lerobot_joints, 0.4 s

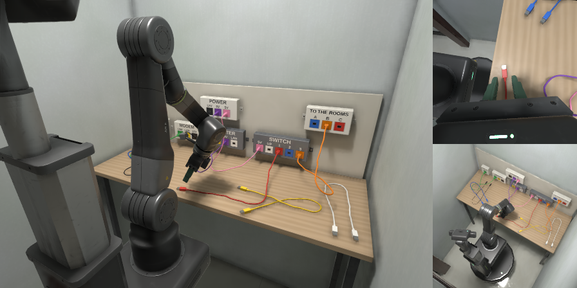R joints -2 16 114 32 61 -120, 327 58 67, -12 46 -88, 97 24 -1, 30. Torso joints 371. Base. Camera -345 -433 555, 81 43 -39, 46 -89 -2
{"j1.pos": -2.2, "j2.pos": 15.8, "j3.pos": 113.9, "j4.pos": 31.8, "j5.pos": 61.2, "j6.pos": -120.2, "grip.pos": 27, "t1.pos": 371.0, "forward.pos": 0.0, "left.pos": 0.0, "turn_left.pos": 0.0}

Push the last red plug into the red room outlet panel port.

{"j1.pos": -3.6, "j2.pos": 17.5, "j3.pos": 115.4, "j4.pos": 33.4, "j5.pos": 57.5, "j6.pos": -121.4, "grip.pos": 27, "t1.pos": 370.9, "forward.pos": 0.0, "left.pos": 0.0, "turn_left.pos": 0.0}
